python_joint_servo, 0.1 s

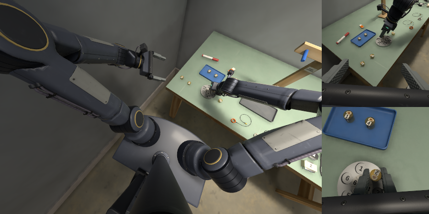R joints 19 47 32 112 77 -37 80, 531 -139 32, 49 6 -87, 13 -99 0, 24. L joints 22 -1 -4 130 57 53 40, 378 188 221, 47 -72 -51, -88 -43 -20, 110. Torso joints 538. Camera 23 25 676, 32 16 -93, 44 -90 0
right.servo_j([0.325, 0.820, 0.562, 1.955, 1.345, -0.642, 1.398])
right.gripper.move(0.024)
left.servo_j([0.390, -0.011, -0.073, 2.270, 0.987, 0.916, 0.698])
left.gripper.move(0.110)
torso.move(0.538)

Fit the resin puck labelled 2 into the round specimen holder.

right.servo_j([0.345, 0.832, 0.561, 2.005, 1.147, -0.647, 1.569])
right.gripper.move(0.000)
